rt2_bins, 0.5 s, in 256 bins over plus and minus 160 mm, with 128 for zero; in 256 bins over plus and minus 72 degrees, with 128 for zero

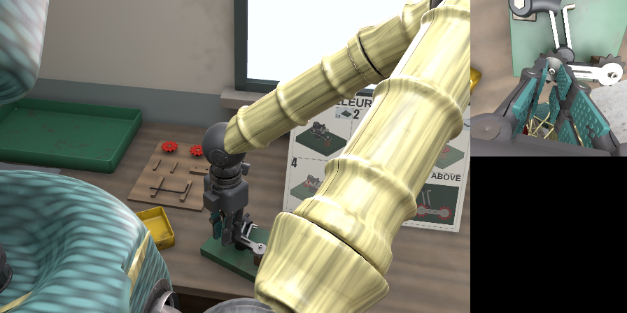R 558 -115 96, -1 0 -100, -62 -79 0, 15. Camera -182 -251 897, 77 12 -62, 15 -99 -1

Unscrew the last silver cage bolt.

0 138 131 128 128 128 26 222
